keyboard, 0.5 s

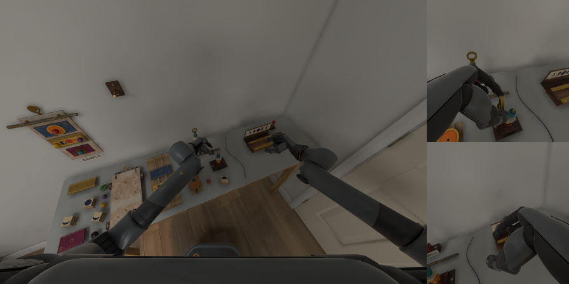R 261 530 421, -68 68 26, 29 -7 95, 21, tips 16 20 123, 26 72 125, 6 44 75, -13 40 66. L -15 572 429, 65 75 12, 34 -15 -93, 14, tips 17 -26 124, 25 -67 125, 6 -45 63, -14 -43 56. Base. Head 0 50. Camera 729, 0 77 64, 100 0 0

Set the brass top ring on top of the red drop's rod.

L> d32 f3 w7 k2 x14
